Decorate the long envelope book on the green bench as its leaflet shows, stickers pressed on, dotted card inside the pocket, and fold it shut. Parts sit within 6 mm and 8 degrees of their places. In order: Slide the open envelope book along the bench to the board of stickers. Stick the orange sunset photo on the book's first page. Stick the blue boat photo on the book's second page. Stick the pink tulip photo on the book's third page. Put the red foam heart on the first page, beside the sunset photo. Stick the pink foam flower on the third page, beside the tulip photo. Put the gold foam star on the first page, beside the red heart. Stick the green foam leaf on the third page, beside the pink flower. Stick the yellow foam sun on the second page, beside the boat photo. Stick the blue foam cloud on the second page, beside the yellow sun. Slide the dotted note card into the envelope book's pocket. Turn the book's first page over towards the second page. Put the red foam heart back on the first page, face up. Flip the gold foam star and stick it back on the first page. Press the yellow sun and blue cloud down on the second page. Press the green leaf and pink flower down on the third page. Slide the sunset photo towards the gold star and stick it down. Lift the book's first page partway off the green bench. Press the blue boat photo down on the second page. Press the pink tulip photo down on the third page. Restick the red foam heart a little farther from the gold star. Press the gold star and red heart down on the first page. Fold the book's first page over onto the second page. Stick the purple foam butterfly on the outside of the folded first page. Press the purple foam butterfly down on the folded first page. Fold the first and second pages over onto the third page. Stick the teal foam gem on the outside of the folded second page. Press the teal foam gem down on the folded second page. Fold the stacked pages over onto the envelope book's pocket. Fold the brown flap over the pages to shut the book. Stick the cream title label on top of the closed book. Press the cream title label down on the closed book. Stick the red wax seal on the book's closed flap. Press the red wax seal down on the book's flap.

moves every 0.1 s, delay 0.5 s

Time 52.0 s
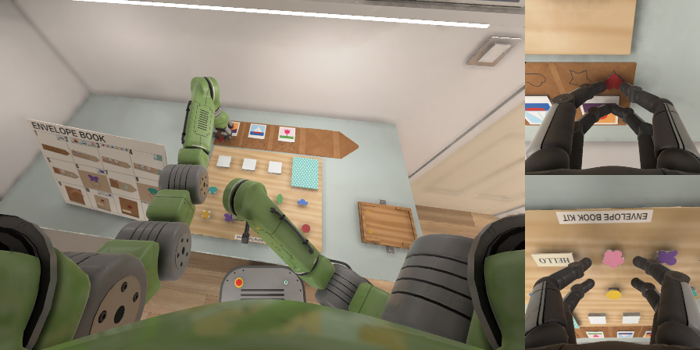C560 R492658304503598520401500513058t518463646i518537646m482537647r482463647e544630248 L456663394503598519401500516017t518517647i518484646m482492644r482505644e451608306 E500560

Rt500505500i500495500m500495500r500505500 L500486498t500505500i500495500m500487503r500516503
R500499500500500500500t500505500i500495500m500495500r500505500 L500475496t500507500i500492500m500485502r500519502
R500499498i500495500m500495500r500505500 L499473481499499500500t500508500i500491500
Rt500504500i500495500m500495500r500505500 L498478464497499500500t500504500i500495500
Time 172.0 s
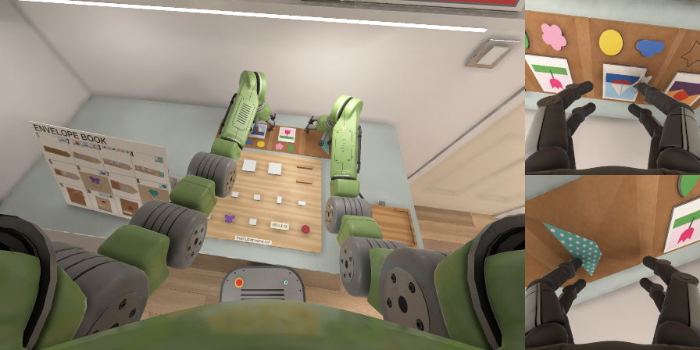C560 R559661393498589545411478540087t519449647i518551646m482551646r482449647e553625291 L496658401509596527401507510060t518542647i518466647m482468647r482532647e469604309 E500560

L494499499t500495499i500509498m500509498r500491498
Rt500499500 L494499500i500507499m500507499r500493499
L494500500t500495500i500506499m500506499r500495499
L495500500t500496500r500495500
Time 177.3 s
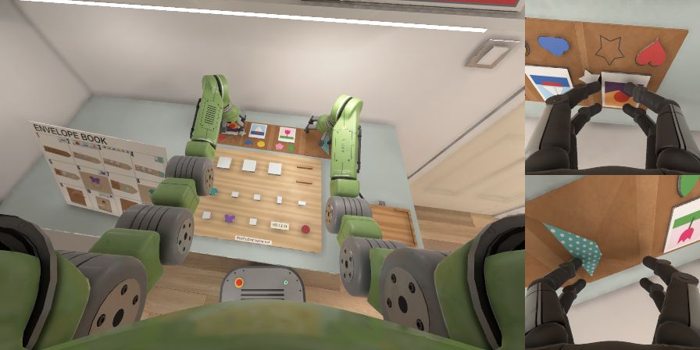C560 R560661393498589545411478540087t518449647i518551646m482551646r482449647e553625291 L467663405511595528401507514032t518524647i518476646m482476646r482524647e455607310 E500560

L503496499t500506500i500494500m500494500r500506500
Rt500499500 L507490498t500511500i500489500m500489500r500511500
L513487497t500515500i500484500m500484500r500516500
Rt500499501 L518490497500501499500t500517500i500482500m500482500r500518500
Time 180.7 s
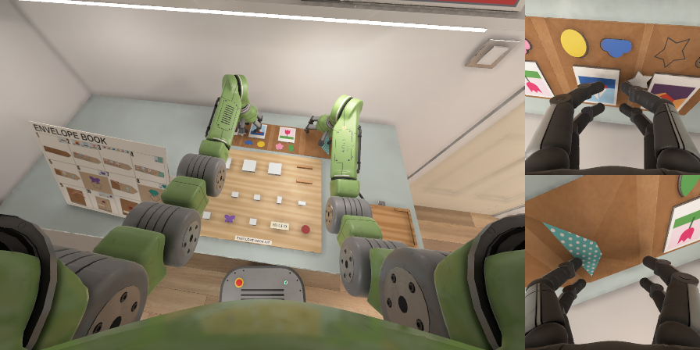C560 R559661393498589545411478540087t519449646i518551646m482551646r482449647e553625291 L486662402515595526402511515022t518519647i518481646m482481646r482518647e462606310 E500560

L497500499t500496498i500505498m500505498r500494498
Rt500499500 L497500499t500499500i500500501m500500501r500499500
L496500499t500501501i500500501m500500501r500502501
Rt500499501 L496499500
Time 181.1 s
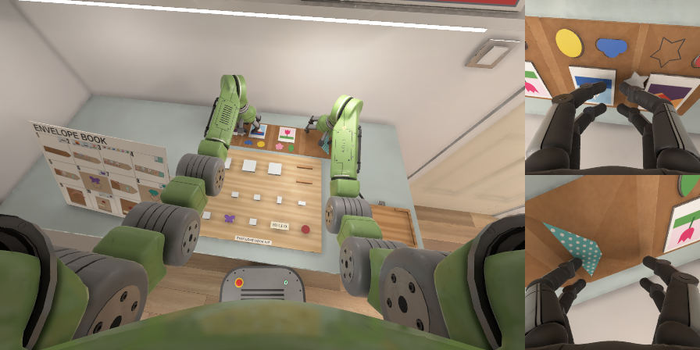C560 R559661393498589545411478540087t519449646i518551646m482551646r482449647e553625291 L485662403515595526402511515014t518515646i518485646m482485646r482514646e461605310 E500560

L497500500
L497500500
L496500499
L496500499
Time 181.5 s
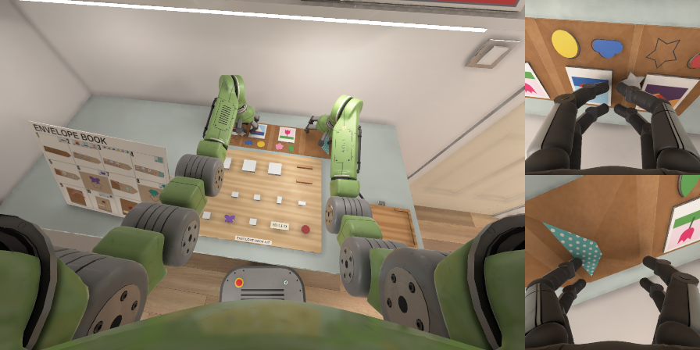C560 R559661393498589545411478540087t518449646i518551646m482551646r482449647e553625291 L483662403515595526402511515011t518513646i518486646m482486646r482512646e461606310 E500560

L497500500
Rt500498500
hold
L500501499
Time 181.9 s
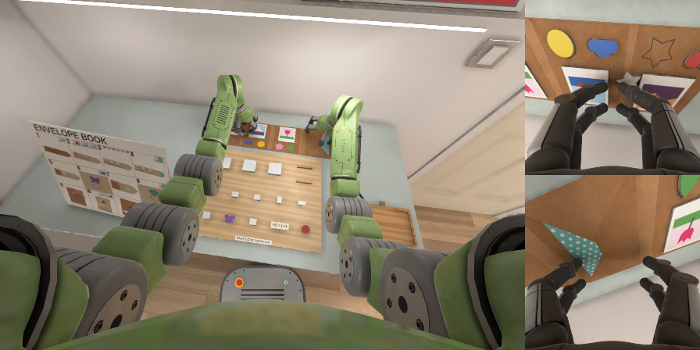C560 R559661393498589545411478540087t518449647i518551646m482551646r482449647e553625291 L482663403515595526402511515013t518514647i518486647m482486647r482514647e460606310 E500560

L500503499
Rt501499499 L500504499
L500504498
L500504498t500501500
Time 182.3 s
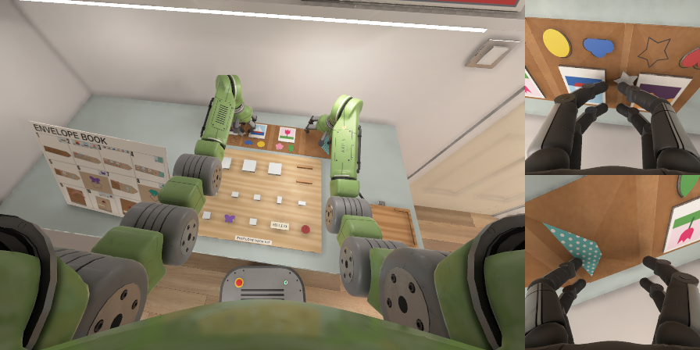C560 R559661393498589545411478540087t518449647i518551646m482551646r482449647e553625291 L481663403515595526402511515013t518514647i518486647m482486647r482514647e460606310 E500560

hold
Lt500502501
hold
Rt501499501
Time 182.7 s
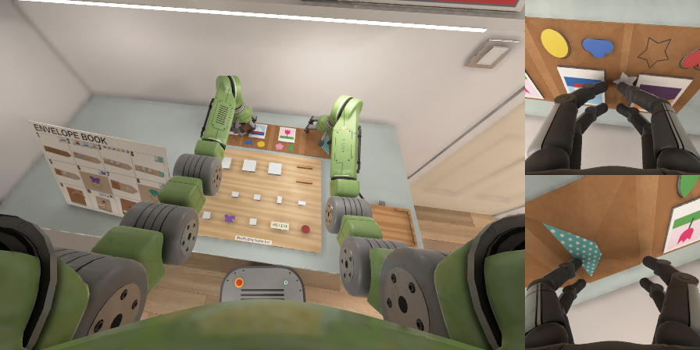C560 R559661393498589545411478540087t518449647i518551646m482551646r482449647e553625291 L481663404515595526402511515012t518513646i518486647m482486647r482514647e460606311 E500560

L500501499500500500500t500503501
L500500499500499503500
L499499499500498506500
L499498499501498507500
L498496500501498507500t501502501
Rt500498500 L498496500501498507500t500499500
L498496500501498507500
L498498500501498507500
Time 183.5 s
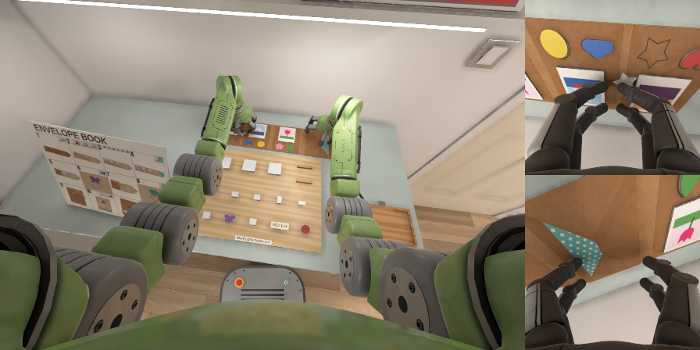C560 R560661393498589545411478540087t519449647i518551646m482551646r482449647e553625291 L481663403513596526401509514012t518514646i518486647m482486647r482514647e460606311 E500560

L498498500501499506500
L498499499501499504500
hold
hold
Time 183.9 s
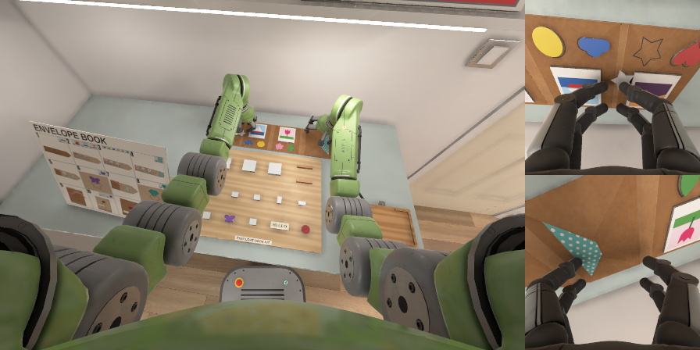C560 R559661393498589545411478540087t519449647i518551646m482551646r482449647e553625291 L480662403502596527401499512014t519516647i518486647m482486647r482514647e463605310 E500560

hold
L497498499500501502500t500505500i500495500m500494500r500506500
Rt500499500 L494498499500501504500t500511500i500489500m500489500r500511500
L494498499501501504500t500515500i500485500m500485500r500515500
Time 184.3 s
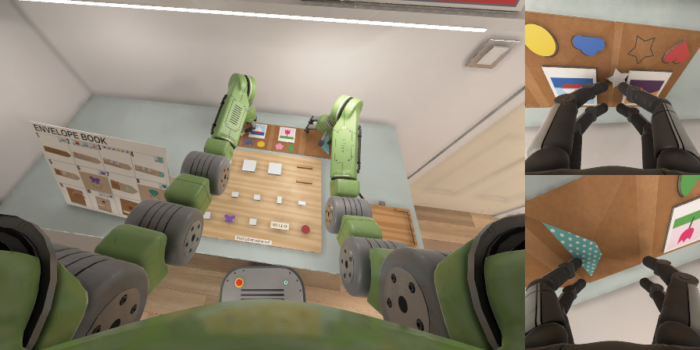C560 R559661393498589545411478540087t518449647i518551646m482551646r482449647e553625291 L479662404494596529401490509013t518515647i518486647m482486647r482514647e465604310 E500560

L494498499501501504500i500488500m500488500r500512500
L494499499501501504500
L495500499500501504500
L497503499
L499504499
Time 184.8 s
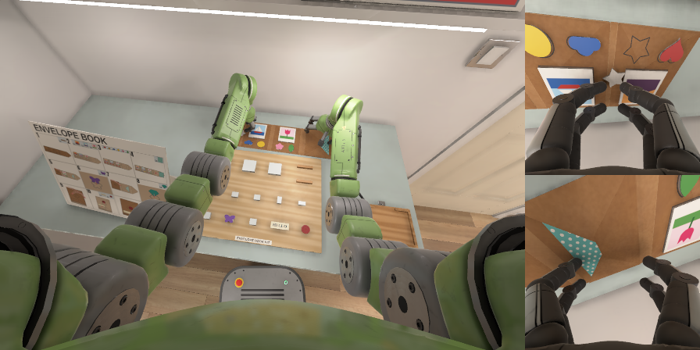C560 R559661393498589545411478540087t518449647i518551646m482551646r482449647e553625291 L477662404491595529401487510022t518520647i518482647m482481647r482519647e465604310 E500560

L498503499
Rt501499501 L497501499
L496500500
L496500500
